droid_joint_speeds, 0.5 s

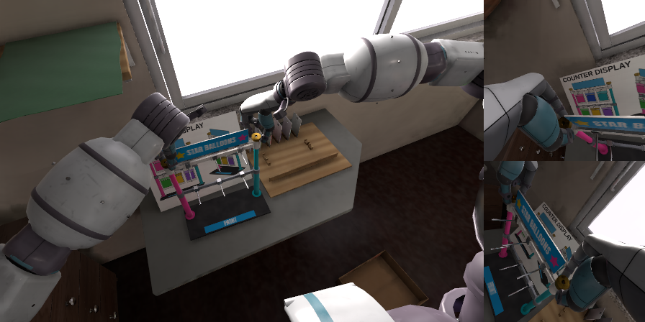R joints 128 25 -90 110 73 -65 51, 656 149 338, -1 0 -100, 75 66 -1, 12, tips 20 35 153, 23 80 155, 9 55 92. L joints 105 78 -63 127 59 -99 80, 617 430 340, -1 0 -100, -78 -62 1, 11, tips 22 -34 153, 23 -78 154, 9 -54 89. Torso joints 431. Base. Camera 132 279 865, 63 -9 -77, -21 -98 -5

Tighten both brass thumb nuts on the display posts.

[0.14, -0.28, -0.10, -0.03, -0.13, -0.81, 1.46, 1.00, 0.003, 0.014, -0.003, 0.002, -0.016, -0.004, 0.000, 0.000, -0.012, -0.09, 0.24, 0.06, -0.17, 0.63, 0.89, -1.57, 1.00, 0.000, 0.000, 0.000, 0.000, 0.000, 0.000, 0.000, 0.000, -0.013, -0.006, 0.000, 0.000, 0.000]
